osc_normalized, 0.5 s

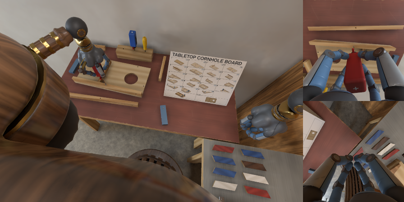R 451 -319 209, 0 0 -100, -99 -17 0, 11, tips 0 -15 179, 16 0 179, 0 16 179, -16 0 179. L 453 521 198, 1 0 -100, -86 51 0, 47, tips 0 32 177, 28 -5 176, -7 -35 177, -39 4 178. Base. Camera 90 25 877, 41 18 -89, 41 -91 0

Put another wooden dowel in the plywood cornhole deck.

[0.003, 0.006, 0.000, 0.000, 0.000, 0.000, 0.88, 0.000, 0.000, 0.000, 0.000, 0.000, 0.000, 0.000, 0.000, 0.000, 0.000, 0.000, 0.000, 0.005, 0.000, 0.218, 0.000, 0.000, 0.000, 0.66, 0.000, 0.000, 0.000, 0.000, 0.000, 0.000, 0.000, 0.000, 0.000, 0.000, 0.000, 0.000, 0.000, 0.000, 0.000]
